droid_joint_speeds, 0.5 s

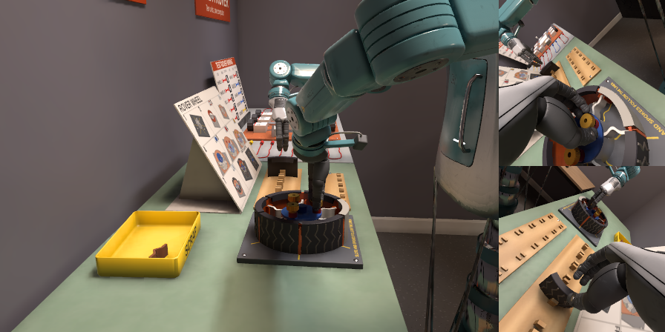R joints 51 46 -33 64 92 -91 -86, 494 -358 93, 0 0 -100, 1 100 0, 24, tips 15 27 125, 24 66 125, 7 66 125. L joints 90 34 -114 104 98 -31 -31, 403 51 76, 1 0 -100, 1 100 0, 27, tips 16 -26 124, 23 -68 125, 6 -69 125. Torso joints 341. Base. Camera 421 888 387, 13 -95 -27, -99 -13 -2

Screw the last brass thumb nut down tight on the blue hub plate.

[0.00, 0.00, 0.00, 0.00, 0.00, 0.00, 0.00, 0.75, 0.000, 0.000, 0.000, 0.000, 0.000, 0.000, 0.000, 0.000, 0.000, -0.01, 0.00, 0.01, 0.00, 0.01, -0.01, -0.02, 0.79, -0.002, -0.009, 0.000, -0.002, 0.007, 0.000, 0.000, 0.010, 0.000, 0.000, 0.000, 0.000, 0.000]
